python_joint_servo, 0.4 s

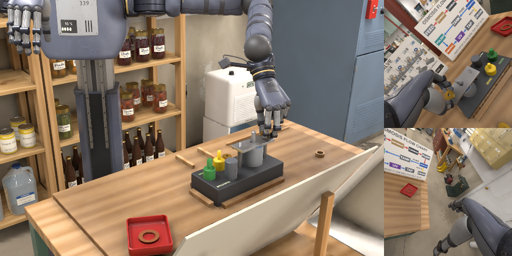R joints 113 21 -87 105 -103 91 -96, 507 -4 1224, 0 0 -100, 100 0 0, 96, tips 15 -12 123, 21 106 124, 4 106 125, -13 107 122, -28 104 102. L joints 103 95 -118 105 62 -45 39, 465 530 978, -1 0 -100, -96 -27 1, 17, tips 15 -30 124, 25 -62 125, 6 -63 125, -10 -42 57, -22 -41 52. Torso joints 764. Base. Camera 1510 294 1445, -92 4 -40, 4 100 0
right.servo_j([1.968, 0.371, -1.526, 1.838, -1.804, 1.587, -1.681])
right.gripper.move(0.096)
right.move_thumb(0.015, -0.012, 0.123)
right.move_index(0.021, 0.106, 0.124)
right.move_middle(0.004, 0.106, 0.125)
right.move_ring(-0.013, 0.107, 0.122)
right.move_little(-0.028, 0.104, 0.102)
left.servo_j([1.797, 1.649, -2.062, 1.835, 1.076, -0.780, 0.688])
left.gripper.move(0.017)
left.move_thumb(0.015, -0.030, 0.124)
left.move_index(0.025, -0.062, 0.125)
left.move_middle(0.006, -0.063, 0.125)
left.move_ring(-0.010, -0.042, 0.057)
left.move_little(-0.022, -0.041, 0.052)
torso.move(0.764)
base.move(0.000, 0.000, 0.000)

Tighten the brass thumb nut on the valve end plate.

right.servo_j([1.969, 0.371, -1.527, 1.839, -1.804, 1.587, -1.681])
left.servo_j([1.763, 1.642, -2.028, 1.662, 1.702, -0.678, -0.274])
left.gripper.move(0.003)
left.move_thumb(0.016, -0.047, 0.119)
left.move_index(0.022, -0.052, 0.123)
left.move_middle(0.006, -0.054, 0.121)
left.move_little(-0.022, -0.042, 0.051)
